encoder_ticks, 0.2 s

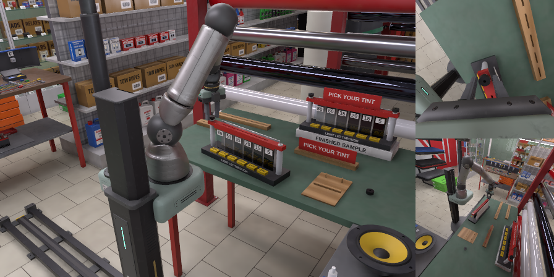R joints 46 30 73 126 -37 52 -19, 413 101 166, 0 0 -100, 93 -36 0, 36. Torso joints 565. Base. Camera -654 -767 715, 69 58 -43, 63 -78 -4
2569,2385,2881,3476,1629,2635,1835,36,565,0,0,2048

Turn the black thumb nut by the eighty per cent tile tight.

2600,2453,2948,3475,1555,2684,1596,36,564,0,0,2048
